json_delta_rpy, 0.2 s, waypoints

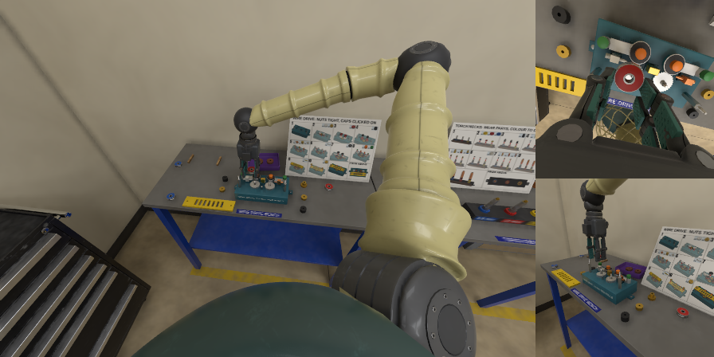R 649 -332 147, 0 0 -100, -67 -74 0, 38. Base. Head -35 45. Camera 116 -48 702, 58 -40 -71, -57 -82 0

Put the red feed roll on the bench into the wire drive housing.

{"arm": {"position": {"x": -16.4, "y": -1.5, "z": -22.3}, "rotation": {"roll": -0.1, "pitch": 0.4, "yaw": 0.0}, "grip": 0.26}, "base": {"forward": -0.1, "left": 0.0, "turn_left": 0.0}}
